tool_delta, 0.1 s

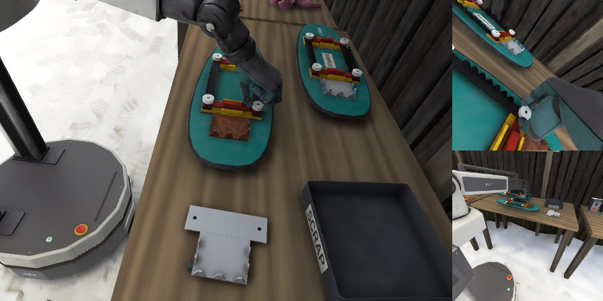R 120 419 547, 0 100 -1, 100 0 -7, 20, tips 14 29 121, 24 63 123, 6 65 123, -8 28 65, -17 31 57. Base. Camera 1338, 8 73 68, 99 -10 0

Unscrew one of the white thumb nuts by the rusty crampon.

R500500500499501447485t502512496i499491498m500492497r500501499l500500501 B500500500
